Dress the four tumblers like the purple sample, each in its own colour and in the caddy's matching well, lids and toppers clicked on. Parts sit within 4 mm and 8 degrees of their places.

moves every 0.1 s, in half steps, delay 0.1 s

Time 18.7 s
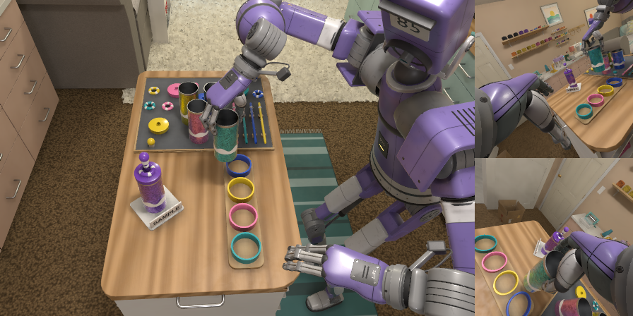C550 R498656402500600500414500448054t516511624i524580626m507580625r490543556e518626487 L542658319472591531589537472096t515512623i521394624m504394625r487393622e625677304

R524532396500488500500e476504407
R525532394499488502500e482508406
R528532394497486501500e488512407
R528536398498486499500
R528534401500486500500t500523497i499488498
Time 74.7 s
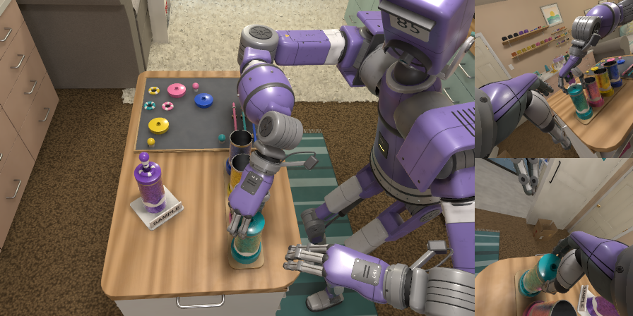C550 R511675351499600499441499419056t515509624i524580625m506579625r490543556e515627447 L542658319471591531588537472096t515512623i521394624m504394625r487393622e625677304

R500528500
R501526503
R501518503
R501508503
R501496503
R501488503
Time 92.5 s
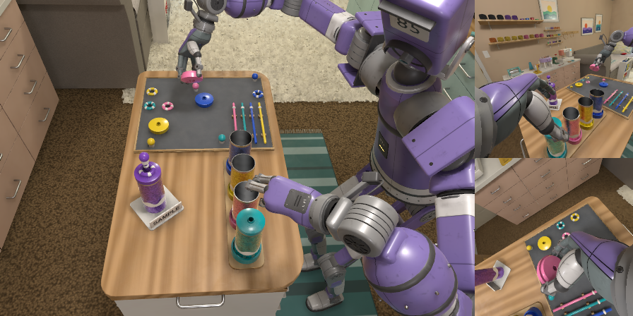C550 R472664466509555417440570539057t516507625i524579625m506579625r490543556e551632528 L520647357495584554592524470084t515502624i524404625m506403625r490460566e597660296

R521464459467516488500 L445472593518508488500
R520466460467516488500 L446474591519508486500
R517464461468516486500 L446474591519506486500
R516464462468518486500 L443474592517506485500
R515466464468518486500 L443474592517508485500
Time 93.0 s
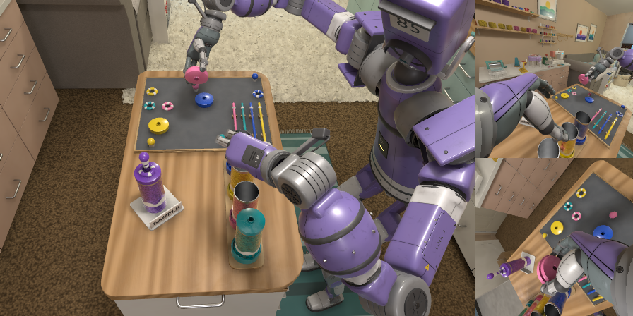C550 R476653454499525403456587523057t516507625i524579625m506579625r490543556e554632530 L505639384512573568593516466084t515502624i524404625m506403625r490460566e569660310

R512468467469516489500 L444474587519508486500
R511468469467516488500 L444476587519506486500
R509468472467518488500 L442476589520506485500
R508468477468518486500 L441478588520506485500
R507470478470516487500 L441478588520506485500
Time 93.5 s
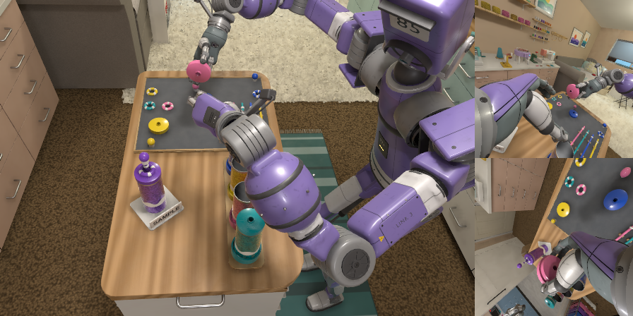C550 R478643447484498401469595503057t516507625i524579625m506579625r490543556e557632532 L490632407527557578592509462084t515502624i524404625m506403625r490460566e550657329

R506470480469516489500 L439478587519508486500
R505470482467516488500 L436482587520508485500
R503474485467518488500 L438486581519506486500
R501478488468518486500 L446490570516504487500
R501482491472516488500 L461496551513504492500
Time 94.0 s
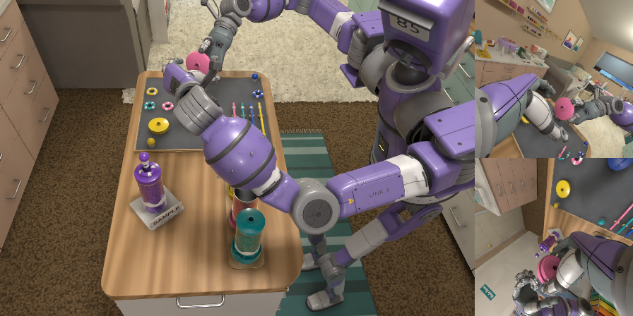C550 R478635443467473409478595479057t516507625i524579625m506579625r490543556e561633534 L476628429539540583590503456084t515502624i524404625m506403625r490460566e539649352

R502486494475514490500 L473500533509502494500
R501494496481510492500 L486502514
R501498498486506495500
hold
hold
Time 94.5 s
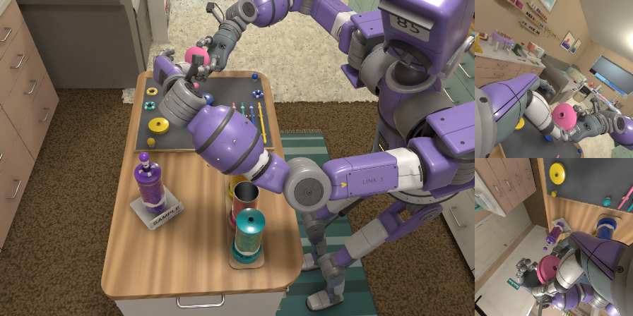C550 R478634442460463416481593468057t516507625i524579625m506579625r490543556e563633535 L473628432541537584589503455084t515502624i524404625m506403625r490460566e537647357

R498500499500500500500
hold
hold
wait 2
L507506514t500495500i500505500m500505500
L513512531499498502500
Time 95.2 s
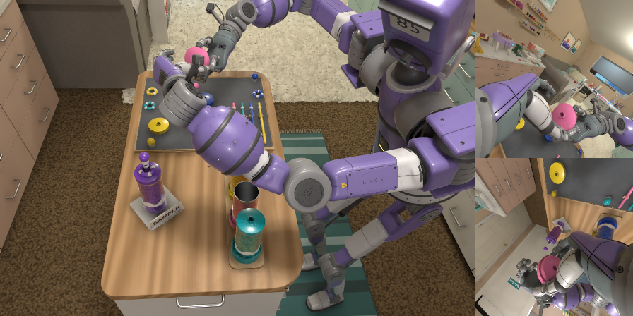C550 R478634442460463416481593468057t516507625i524579625m506579625r490543556e563633535 L473628432540537584590503456083t515502624i524404625m506403625r490460566e537647357

L518516538t500496500i500505500m500505500e503514495
L516514533t500496500i500505500m500505500e502506489
L512512522t500496500i500505500m500505500e500502493
L507508514t500496500i500505500m500505500e500504500
Lt500496500i500505500m500505500e499502502
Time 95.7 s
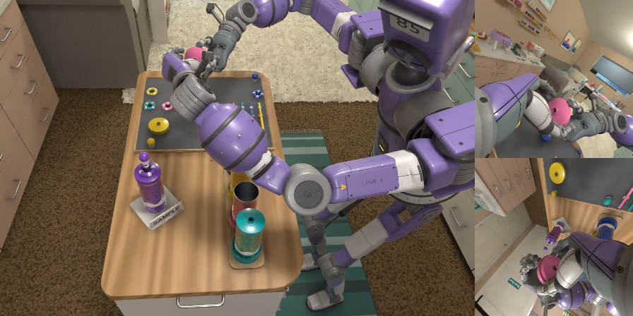C550 R478634442460463416481593468057t516507625i524579625m506579625r490543556e563633535 L477632440539538584590503456067t515495625i524413625m506412625r490460566e538650356

Lt500496500i500505500m500505500
L500500500t500501500i500505500m500505500
Li500505500m500505500
Lt500495500i500502500m500502499
Lt501485499i500504500m500504499r500500497
Lt501476498i499508499m500508498
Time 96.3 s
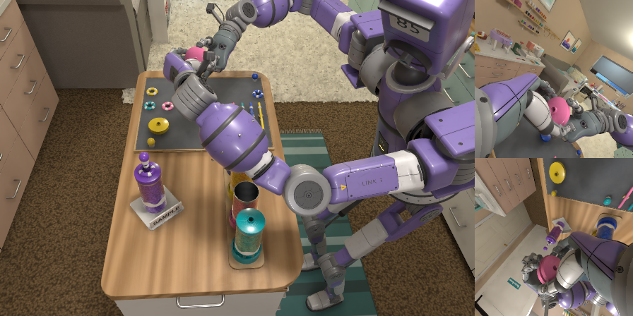C550 R478634442460463416481593468057t515507625i524579625m506579625r490543556e563633535 L477632440539538584590503456060t515493624i524419625m506418625r490460566e538650357

Lt502477498i499510499m500510498r500500497
Lt502476497i499512499m500512498r500500497
Lt502477497
Lr500500497
Lr500499497
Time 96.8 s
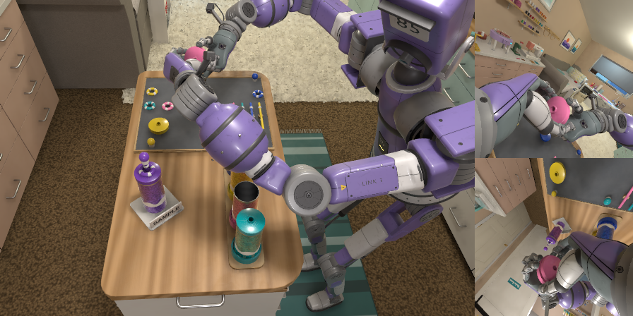C550 R478634442460463416481593468057t516507625i524579625m506579625r490543556e563633535 L477632440539538584590503456057t515491624i524419626m506418625r490460561e538650357

hold
Lr500499497
hold
hold
Rt500511500i499494500m500495499 Lr500499499
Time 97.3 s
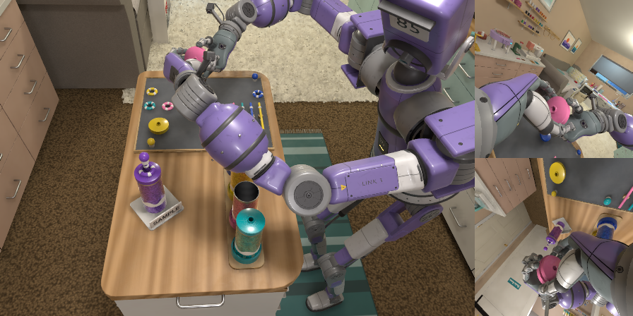C550 R478634442460463416481593468058t516507625i524579625m506579625r490543556e563633535 L477632440539538584590503456057t515491624i524419626m506418625r490458557e538650357

Rt499500500i500500501m500499500
Rt500499500i500501500m500501500
Rt500499500i500502499m500502500
Rt500499500i500502499m500502500
Rt500498500i500503500m500503500
Rt500492500i500512500m500511500r500499504
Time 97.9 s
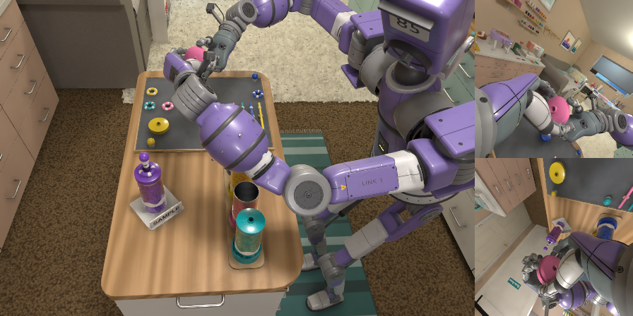C550 R478634442460463416481593468063t516504625i524582625m506582625r490543556e563633535 L477632440539538584590503456057t515491624i524419626m506418625r490457556e538650357

Rt500490500i500515500m500514500r500499505
Rt500494500m500511500r500499505
Rt499500500r500499505
Rr500499505
hold
